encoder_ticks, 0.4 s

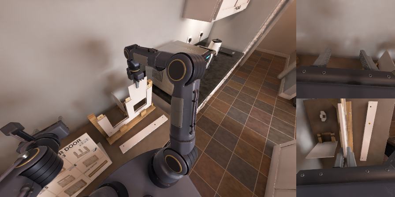R joints -13 29 -7 74 -17 80 -95, 523 -212 1150, 0 0 -100, -96 -27 1, 5. L joints -1 -22 27 140 -86 41 -85, 386 222 1230, 88 24 -41, 26 -96 0, 73. Torso joints 586. Base. Head -29 49. Camera 41 -37 1597, 58 -32 -75, -48 -88 0
1897,2380,1968,2888,1857,2962,966,5,2040,1795,2356,3636,1074,2512,1076,73,586,0,0,2048,1722,2602

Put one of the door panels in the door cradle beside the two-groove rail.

1929,2417,1966,2983,1849,2826,976,0,2039,1794,2356,3637,1075,2512,1076,73,586,0,0,2048,1722,2601
